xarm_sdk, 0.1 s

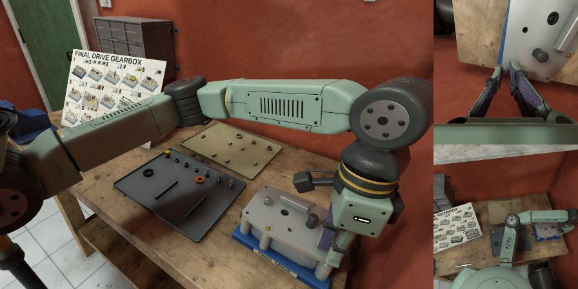R 690 -278 95, 2 -5 -100, 76 65 -2, 14. Base. Camera 410 -372 432, 40 74 -54, 89 -46 4
arm.set_servo_cartesian([690.4, -278.3, 94.6, -179.0, 2.9, 130.9])
arm.set_gripper_position(97)
base.move(0.0, 0.0, 0.0)

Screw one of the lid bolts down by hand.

arm.set_servo_cartesian([690.6, -278.4, 94.5, -179.0, 2.9, 131.7])
arm.set_gripper_position(123)
base.move(-0.1, 0.0, 0.0)
